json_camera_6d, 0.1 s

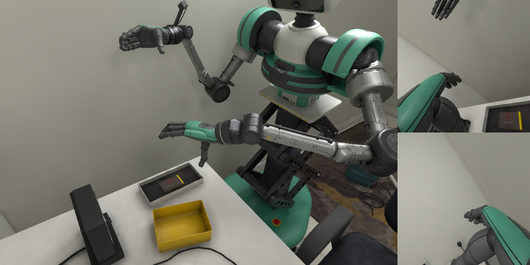R -169 -264 765, -7 71 -70, -96 -24 -16, 96, tips 15 -12 123, 21 106 124, 4 106 125, -13 107 122, -28 104 102. L -46 49 744, -53 68 52, 76 65 -7, 96, tips 15 21 118, 21 -114 119, 4 -115 121, -13 -116 117, -28 -113 96. Camera 667, 1 -81 -59
{"right": {"position": [-0.169, -0.264, 0.765], "rotation": [0.285, -0.658, -0.697, -0.956, -0.245, -0.160], "gripper": 0.096, "thumb": [0.015, -0.012, 0.123], "index": [0.021, 0.106, 0.124], "middle": [0.004, 0.106, 0.125], "ring": [-0.013, 0.107, 0.122], "little": [-0.028, 0.104, 0.102]}, "left": {"position": [-0.046, 0.049, 0.744], "rotation": [0.382, -0.354, 0.854, 0.759, 0.647, -0.071], "gripper": 0.096, "thumb": [0.015, 0.021, 0.118], "index": [0.021, -0.114, 0.119], "middle": [0.004, -0.115, 0.121], "ring": [-0.013, -0.116, 0.117], "little": [-0.028, -0.113, 0.096]}}

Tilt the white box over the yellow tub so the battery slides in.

{"right": {"position": [-0.169, -0.264, 0.765], "rotation": [0.285, -0.658, -0.697, -0.956, -0.245, -0.160], "gripper": 0.096, "thumb": [0.015, -0.012, 0.123], "index": [0.021, 0.106, 0.124], "middle": [0.004, 0.106, 0.125], "ring": [-0.013, 0.107, 0.122], "little": [-0.028, 0.104, 0.102]}, "left": {"position": [-0.055, 0.060, 0.763], "rotation": [0.483, -0.239, 0.842, 0.727, 0.645, -0.234], "gripper": 0.096, "thumb": [0.015, 0.021, 0.118], "index": [0.021, -0.114, 0.119], "middle": [0.004, -0.115, 0.120], "ring": [-0.013, -0.117, 0.116], "little": [-0.028, -0.113, 0.096]}}
